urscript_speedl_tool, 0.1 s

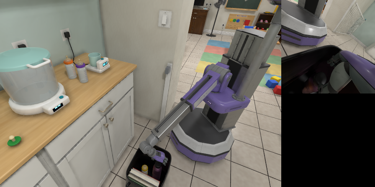R 160 1086 614, 1 100 10, 100 0 -8, 68, tips 15 6 122, 21 89 123, 4 89 123, -12 90 120, -28 90 104. Camera 1374, 1 60 80, 100 -2 0

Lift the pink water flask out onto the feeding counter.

speedl(in_tool([-0.004, -0.005, 0.031, 0.00, 0.00, 0.00]), a=5)
rq_move(69)
set_thumb([0.000, 0.000, 0.000])
set_index([0.000, 0.000, 0.000])
set_middle([0.000, 0.000, 0.000])
set_ring([0.000, 0.000, 0.000])
set_little([0.000, 0.000, 0.000])
